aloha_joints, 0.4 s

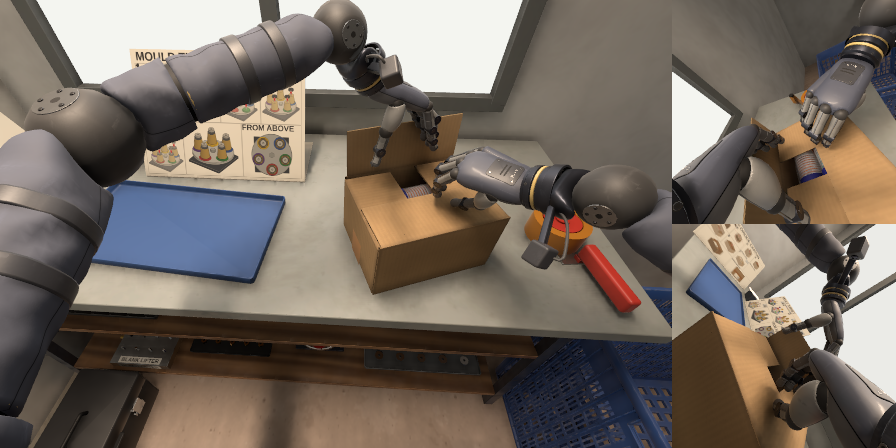R joints 56 63 -53 120 67 -36 -7, 553 -164 935, 51 19 -84, 44 78 44, 17, tips 13 32 123, 21 64 125, 4 64 125, -12 65 121, -27 67 109. L joints 98 11 -86 64 105 -60 -9, 613 -87 985, -5 -8 -100, -46 89 -5, 96, tips 15 11 123, 21 -103 125, 4 -105 125, -13 -105 121, -27 -103 103. Torso joints 579. Base. Head 4 46. Camera 129 5 1292, 70 4 -72, 6 -100 0
[1.704, 0.187, -1.494, 1.124, 1.833, -1.039, -0.161, 1.00, 0.015, 0.011, 0.123, 0.021, -0.103, 0.125, 0.004, -0.105, 0.125, -0.013, -0.105, 0.121, -0.027, -0.103, 0.103, 0.969, 1.103, -0.929, 2.086, 1.178, -0.637, -0.123, 0.18, 0.013, 0.032, 0.123, 0.021, 0.064, 0.125, 0.004, 0.064, 0.125, -0.012, 0.065, 0.121, -0.027, 0.067, 0.109, 0.579, 0.000, 0.000, 0.000, 0.062, 0.800]

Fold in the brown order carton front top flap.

[1.606, 0.300, -1.297, 1.045, 1.985, -1.119, -0.718, 1.00, 0.015, 0.011, 0.124, 0.021, -0.105, 0.125, 0.004, -0.105, 0.125, -0.013, -0.105, 0.121, -0.027, -0.103, 0.104, 0.959, 1.102, -0.937, 2.078, 1.181, -0.632, -0.129, 0.40, 0.024, 0.010, 0.127, 0.021, 0.064, 0.126, 0.004, 0.065, 0.125, -0.012, 0.065, 0.122, -0.027, 0.067, 0.109, 0.578, 0.000, 0.000, 0.000, 0.061, 0.800]
